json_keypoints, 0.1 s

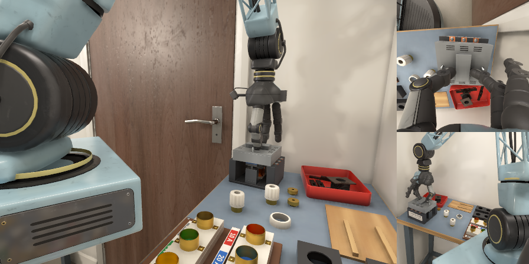R 599 51 127, 1 1 -100, 91 42 1, 31, tips 0 -28 175, 30 99 175, 0 26 178, -30 94 177. Camera 88 -397 264, 53 83 -17, 84 -54 0
{"arm": {"points": [597.5, 50.1, 247.5, 575.6, 40.4, 127.2, 621.8, 62.0, 127.8], "thumb": [0.0, -27.9, 175.2], "index": [30.3, 98.7, 175.1], "middle": [0.0, 26.4, 177.8], "ring": [-30.3, 94.3, 176.7]}}

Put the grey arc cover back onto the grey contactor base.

{"arm": {"points": [597.4, 49.9, 246.6, 574.2, 39.6, 126.2, 623.3, 62.6, 127.0], "thumb": [0.0, -30.4, 175.0], "index": [30.3, 98.6, 175.1], "middle": [0.0, 27.6, 177.7], "ring": [-30.3, 94.2, 176.8]}}
